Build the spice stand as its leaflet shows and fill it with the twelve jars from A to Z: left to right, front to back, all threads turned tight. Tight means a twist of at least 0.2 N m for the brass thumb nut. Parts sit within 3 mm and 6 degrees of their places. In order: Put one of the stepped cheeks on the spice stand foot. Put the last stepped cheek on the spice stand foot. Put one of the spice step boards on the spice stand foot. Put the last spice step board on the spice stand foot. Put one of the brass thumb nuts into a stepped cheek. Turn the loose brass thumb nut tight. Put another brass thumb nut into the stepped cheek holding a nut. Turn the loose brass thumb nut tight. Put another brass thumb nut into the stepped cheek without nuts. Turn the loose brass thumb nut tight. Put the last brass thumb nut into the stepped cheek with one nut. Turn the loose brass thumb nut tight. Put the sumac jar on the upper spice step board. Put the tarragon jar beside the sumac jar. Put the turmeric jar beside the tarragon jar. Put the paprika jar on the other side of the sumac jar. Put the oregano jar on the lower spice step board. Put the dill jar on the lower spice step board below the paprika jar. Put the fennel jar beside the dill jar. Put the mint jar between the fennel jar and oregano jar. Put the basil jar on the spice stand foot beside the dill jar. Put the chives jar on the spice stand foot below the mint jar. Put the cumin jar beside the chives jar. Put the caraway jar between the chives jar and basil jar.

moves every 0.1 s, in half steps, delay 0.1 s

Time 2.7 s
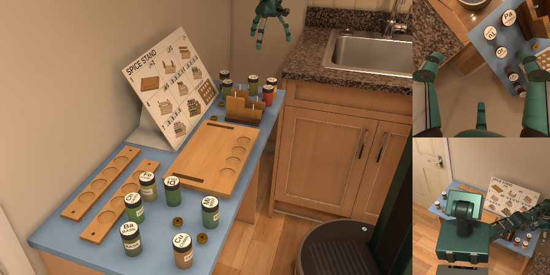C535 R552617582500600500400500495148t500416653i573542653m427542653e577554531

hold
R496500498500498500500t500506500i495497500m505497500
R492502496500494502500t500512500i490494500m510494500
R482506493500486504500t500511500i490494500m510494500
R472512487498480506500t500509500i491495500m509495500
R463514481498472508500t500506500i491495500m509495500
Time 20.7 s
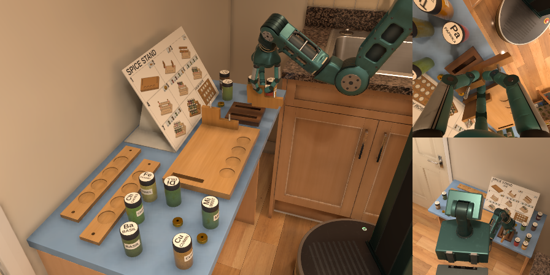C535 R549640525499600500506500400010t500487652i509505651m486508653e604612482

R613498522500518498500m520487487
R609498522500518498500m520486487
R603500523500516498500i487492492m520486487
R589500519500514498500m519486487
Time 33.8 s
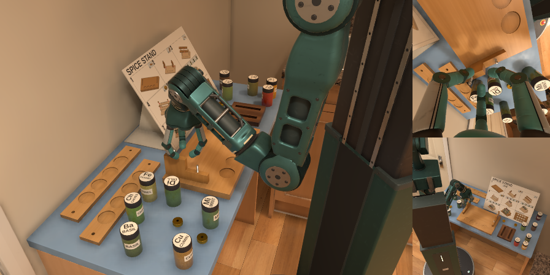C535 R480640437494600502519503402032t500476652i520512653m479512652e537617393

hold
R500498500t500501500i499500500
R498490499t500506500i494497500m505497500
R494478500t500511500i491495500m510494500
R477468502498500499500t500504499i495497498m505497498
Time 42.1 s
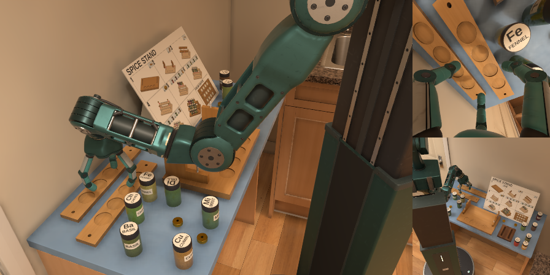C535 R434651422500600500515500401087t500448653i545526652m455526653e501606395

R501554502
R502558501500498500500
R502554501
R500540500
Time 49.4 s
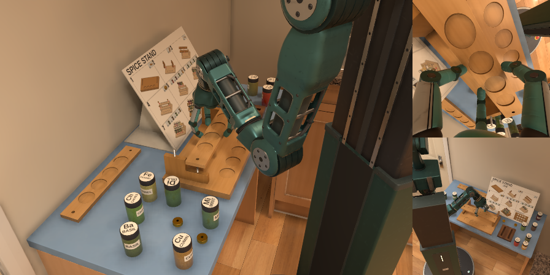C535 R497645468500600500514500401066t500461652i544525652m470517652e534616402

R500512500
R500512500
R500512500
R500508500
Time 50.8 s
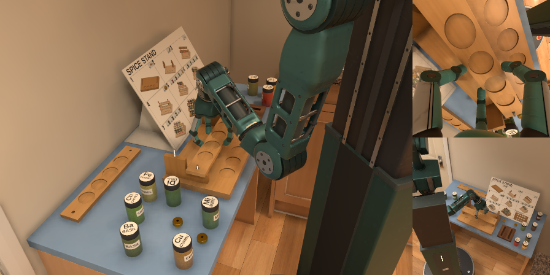C535 R497653468501600500514500401066t500461652i544525652m470517652e536617400

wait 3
Rt500501500i492495499m503498499
Rt500495501i496498500m496502500
Rt500489501i500500501m487507501
R500498500t500487500i502501500m485509500
R500488500t500490500m486508500
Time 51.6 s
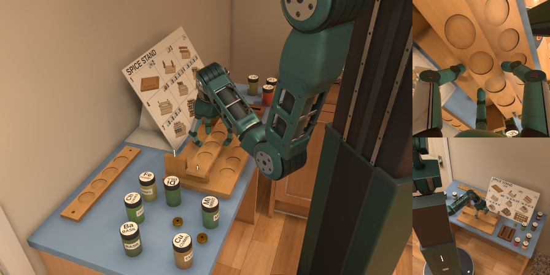C535 R497653468501600500514500401072t500456652i544525653m467519652e536617400

R498476499t500496500m493504500
R498466499m498501500
R493466496
R470472488498500499500
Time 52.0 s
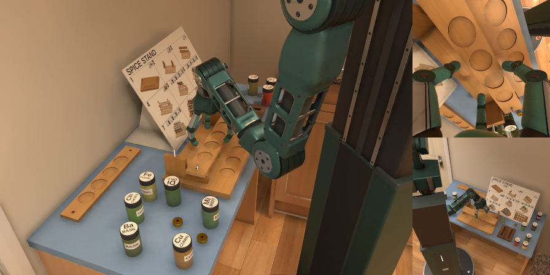C535 R497648468501600500514500401089t500447652i546526652m454526653e535616401

R446480479
R419488472
R402494465
R393496461500498500500
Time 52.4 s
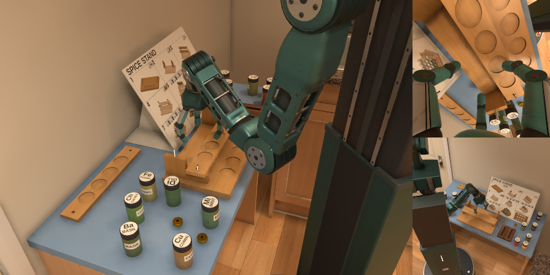C535 R484644463501600500514499401088t500448652i546526652m455526652e527615405

R393498461
R393498461
R394498463
R392496463
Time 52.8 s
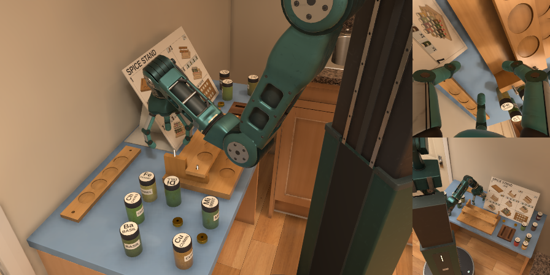C535 R462643456501600500515500401088t500448652i546526652m455526652e514610407

R393496461499498502500
R393496461
R394498461
R396502464
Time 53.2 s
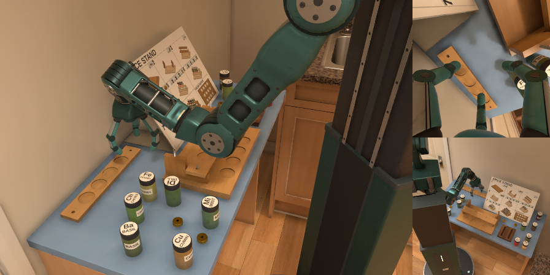C535 R442643449501600500515499401088t500448652i546526652m455526652e502605407

R402508465501500502500
R421520470
R442530478
R468530487
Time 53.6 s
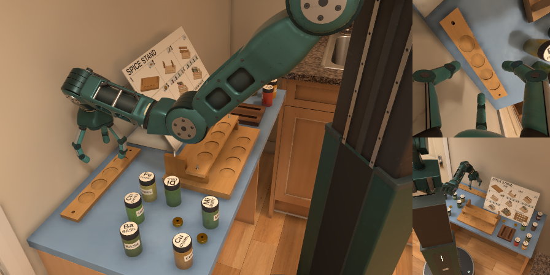C535 R421646442501600500515500401088t500448652i546526652m455526652e486593406

R487524494499498502500
R498514499
hold
hold
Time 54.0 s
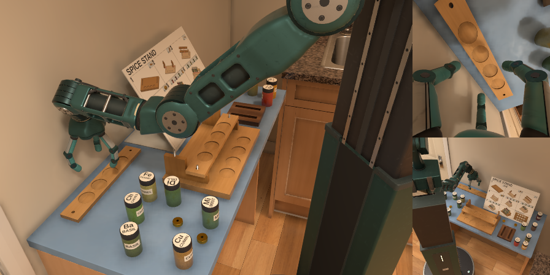C535 R418650441500600500516500401088t500448652i546526652m455526652e484592406

hold
hold
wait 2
R500510500
R500522500
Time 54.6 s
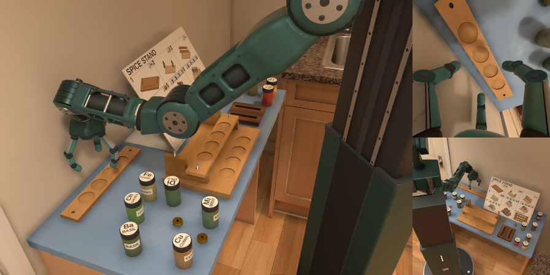C535 R418650441500600500516500401088t500448652i546526652m455526652e485592406

R500540500
R500554500
R500558500
R500552500
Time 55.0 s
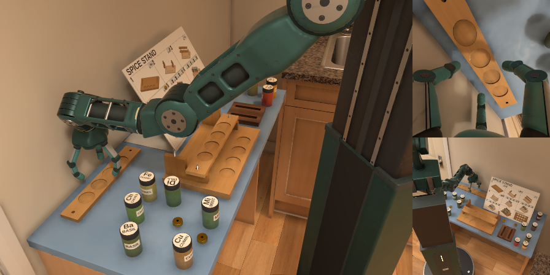C535 R418661441500600500516500401088t500448652i546526652m455526652e483591406

R500536500
R500524500
R500510500
hold
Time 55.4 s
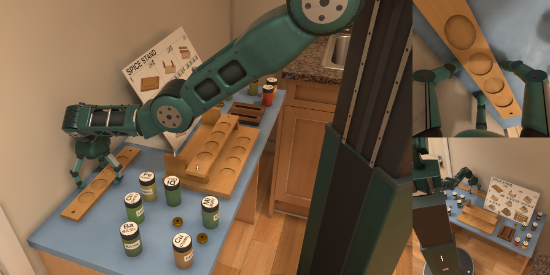C535 R418666441500600500516500401088t500448652i546526652m455526652e482589407

hold
Ri499500500
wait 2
Rt500505500i495497500m504497500
hold
Rt500505500
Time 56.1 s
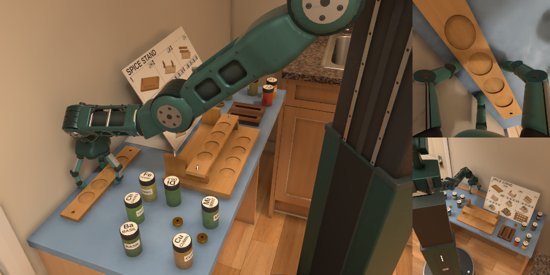C535 R418666441500600500516500401083t500451652i544525652m456525652e482589407

Rt500505500i496498500m504497500
Rt500505500i496498500m504498500
Rt500505500i496498500m504498500
Rt500499500i500500501m504498500
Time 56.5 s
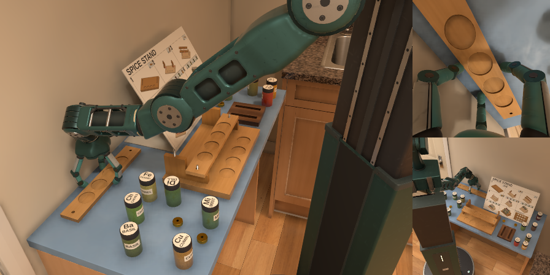C535 R418666441500600500516500401076t500456653i542524652m460523652e482589407

Rt500499500m504498500
Rm504498500
Rm504498500
Rm504498500
Rm504498500
Rm504498500
Rm504497500
hold
Rm505497500
Rt500503499i496497499m504498499
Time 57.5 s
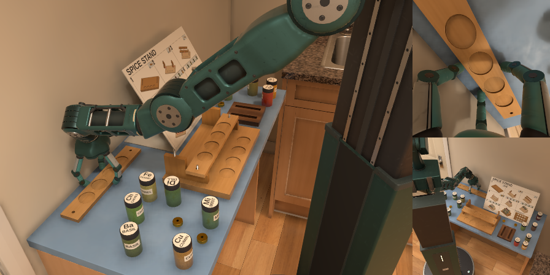C535 R418666441500600500516500401074t500455653i543525653m464521653e482589407

Rt500507499i492495499m508496498
Rt500506499
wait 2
R502498501
R502488501
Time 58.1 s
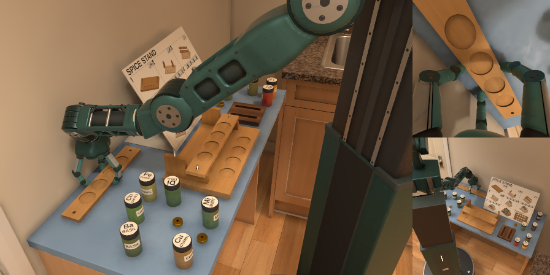C535 R418666441500600500516500401069t500459652i542524652m467519652e482589407

R500476500
R502466499
R509460496
R523452492
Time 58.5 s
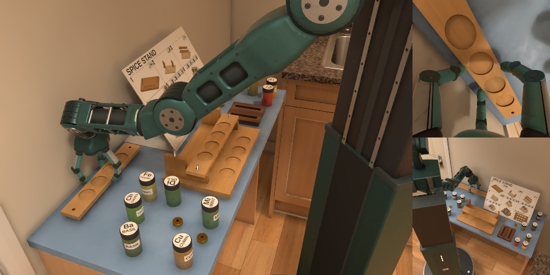C535 R419661441500600500516500401068t500459652i543525653m467519652e485592406

R544444483
R564436476
R578432473501502498500
R583430477
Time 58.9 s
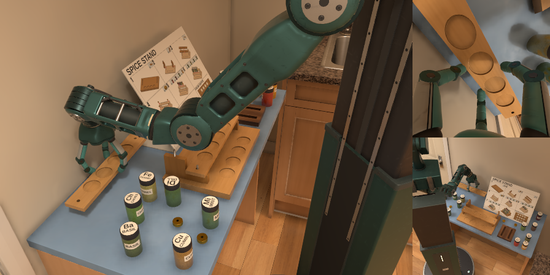C535 R428649437499600500516500401068t500459652i543525653m467519652e496602402

R585430484
R583434506
R577442535
R567456566
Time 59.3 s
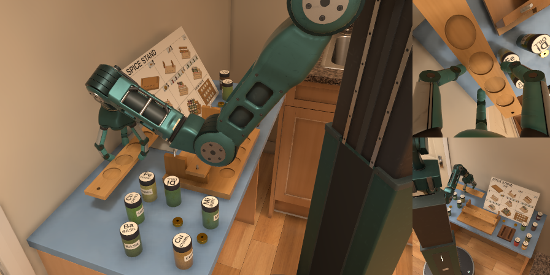C535 R445635436500600501515501401068t500459652i543525653m468519652e505608402

R555472587
R548484600
R549492602
R554500598500502500500
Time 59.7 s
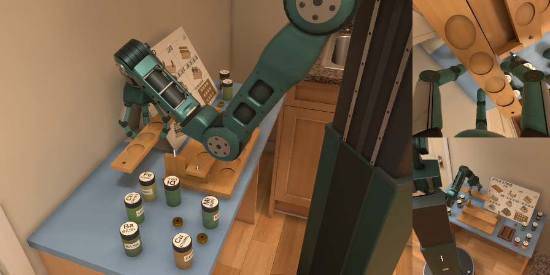C535 R457630453500600500515500401068t500459652i543525653m468519652e509608410

R556506592
R552510582
R544514568
R533514548
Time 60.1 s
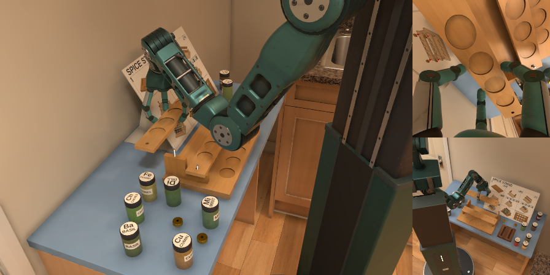C535 R468632471500600500515500401068t500459652i543525653m468519652e514608417

R519514530
R509512513
hold
hold
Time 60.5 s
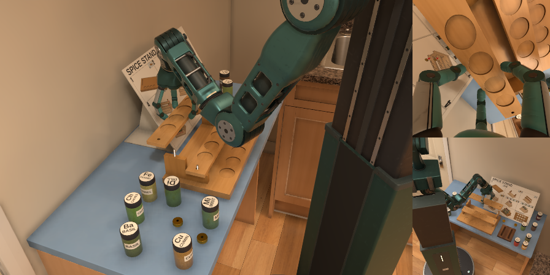C535 R472634477500600500515500401068t500459652i543525653m468519652e515608418

R500498500
hold
hold
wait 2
R511500497
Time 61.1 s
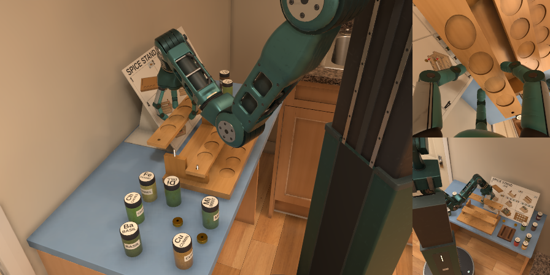C535 R472634477500600500515500401068t500459652i543525653m468519652e515608418

R523502492
R539506488499500498500
R545506487
R539506488
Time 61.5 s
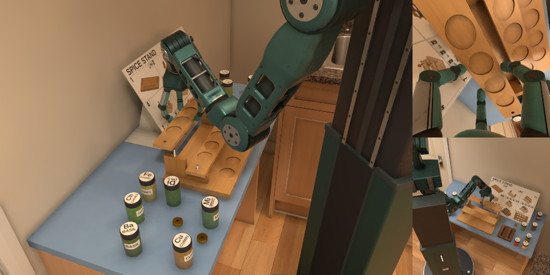C535 R479635475501600500515500401068t500459652i543525653m468519652e520610415

R525504492498500499500
R511506497
R504510499
R500512500
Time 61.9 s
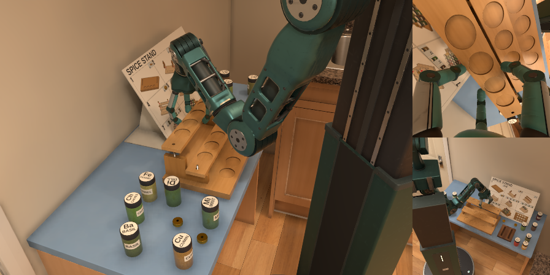C535 R482637474501600499515499401068t500459652i543525653m468519652e522611414

R500512500
R500508500
hold
hold
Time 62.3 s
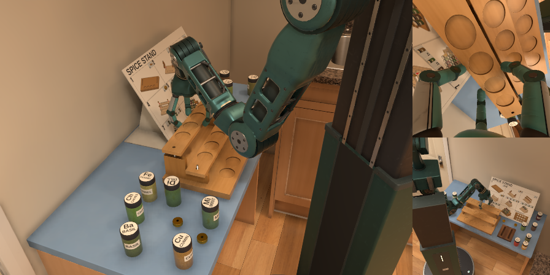C535 R482639474501600499515499401068t500459652i543525653m468519652e522612413

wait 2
R501508498
R501518498
R501524498
R500520500
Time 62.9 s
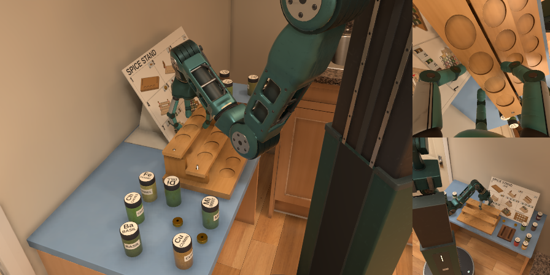C535 R482642474501600499515499401068t500459652i543525653m468519652e523612412

R500512500
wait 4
Rt500501500i492496499m502499500
Rt500496500i496498499m497502500
Rt500491501i500500499m490506501
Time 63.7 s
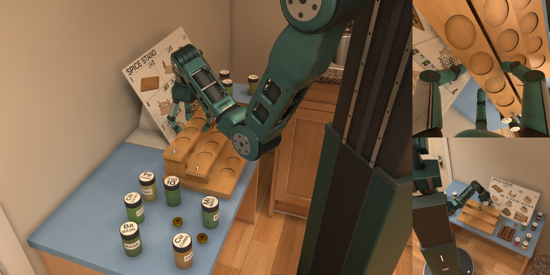C535 R482643474501600499515499401068t500459652i543525653m468519652e524612411

Rt500490501i502501500m488507501
R500492500t500491500m489506500
R500484500t500496500m495503500
R500472500t500499500
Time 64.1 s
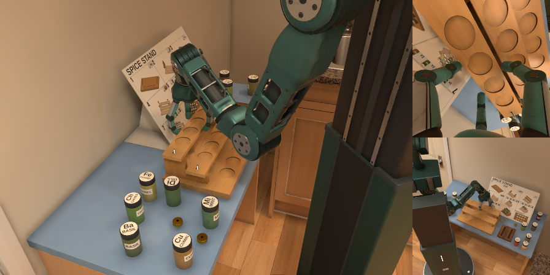C535 R482642474501600499515499401087t500448652i544526653m455526653e523612412

R500466500
R500470500
R500480500
hold
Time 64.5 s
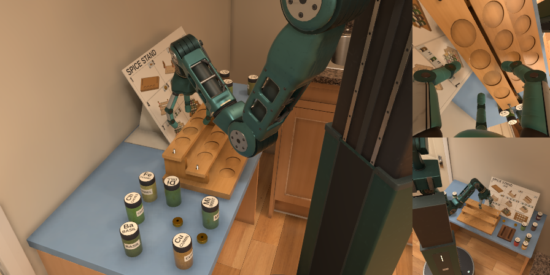C535 R482636474501600499515499401087t500448653i544526653m455526653e522611414

hold
R500500500
hold
R501500498t500503500i498499500m502499500
R507500489t500508500i493496500m507496500
R516498478t500512500i490494500m510494500
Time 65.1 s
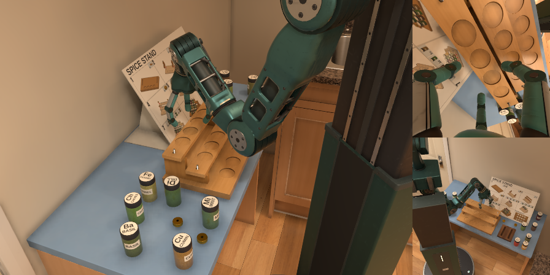C535 R483636473501600499515499401082t500451653i543525653m457525653e522611413

R532496457t500512500i490494500m510494500
R546496438502500501500t500512500i489494500m511494500
R558500424t500512500i489494500m511494500
R559504421t500512500i489494500m511494500
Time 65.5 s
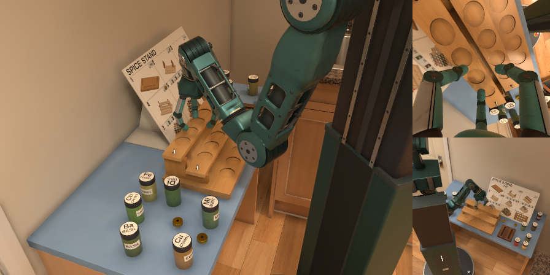C535 R491635461501600500515500401052t500467653i530517653m470518653e530615404

R552510431t500503499i497498499m503498499
R539516446499500502500t500506498i492496497m508496497
R525520469t500502500i497498500m503498500
R512520485t500504499i496498499m504498499
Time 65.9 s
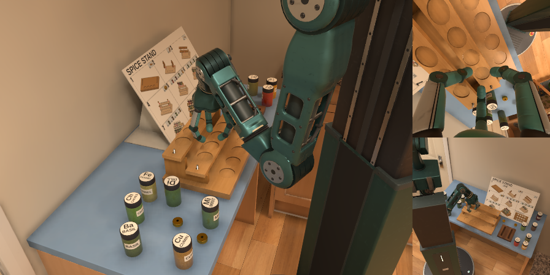C535 R499638450500600501515501401034t500475651i522513651m478513651e540617393

Rt500504499i495497499m505497499
Rt500499500i501500500m499500500
Rt500501500i498499500m502499500
Rt500497501i503502501m497502501
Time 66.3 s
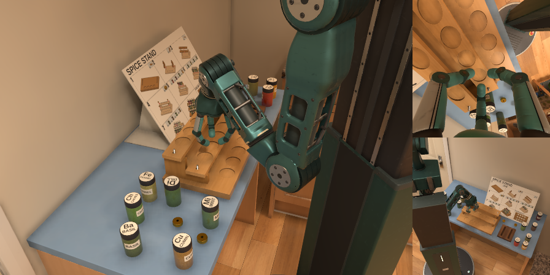C535 R500640449500600500515500401030t500476651i520511651m480512651e541617392

R500502500t500501500i498499500m502499500
Rt500499501i502501501m499501501
hold
Rt500499501
R500498500
R500490500e498490501
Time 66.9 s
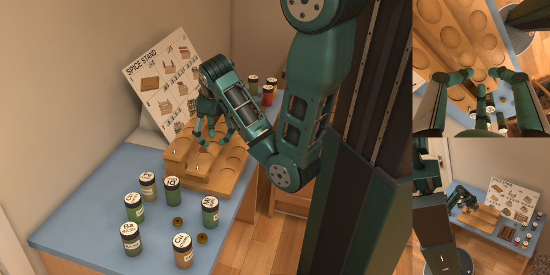C535 R500640449500600500515500401033t500475652i522512652m479512652e541617392

R500474500e498474501
R500458500e498460501
R500448500e495456505
R500450500e495456505
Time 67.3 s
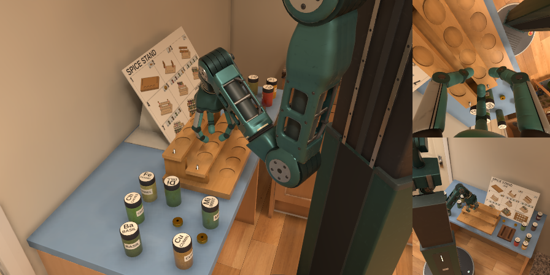C535 R500634449500600500515500401033t500475653i522512652m479512652e541611392

R500454500e497458503
R500458500e499458502
R500462500e500458500
R500472500e505458495
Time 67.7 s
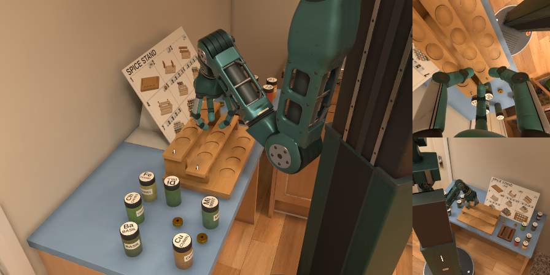C535 R500624449500600500515500401033t500475653i522513652m479512652e540602392

hold
hold
hold
hold
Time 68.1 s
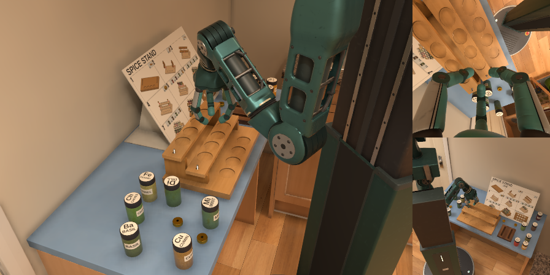C535 R500622449500600500515500401033t500475653i522513652m479512652e541599392

hold
B498500499
B490500491
B477500477
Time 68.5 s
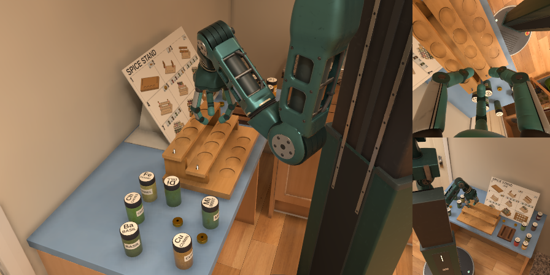C535 R500622449500600500515500401033t500475653i522513652m479512652e542599392

B462502457
R511498505 B450504438
R513498507 B441505430
B437506429
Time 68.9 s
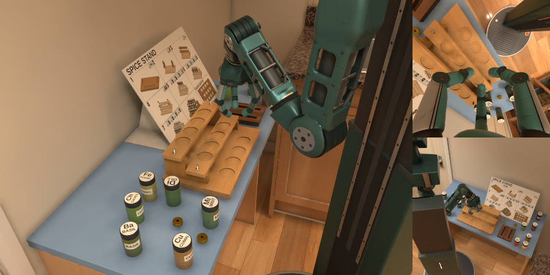C535 R525622462500600500503500400033t500475653i522513652m479512652e559599400

B436506430
B439506435
B446505444
B456504455
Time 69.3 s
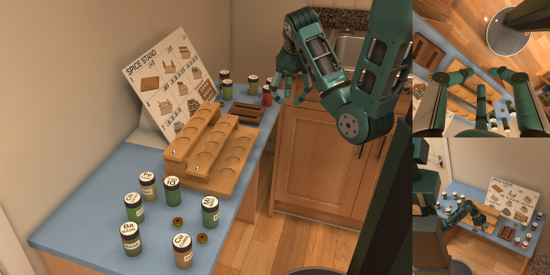C535 R558622474500600500487500401033t500475653i522513652m479512652e578599406

B470503470
B485503487
R488502497500500498500
hold
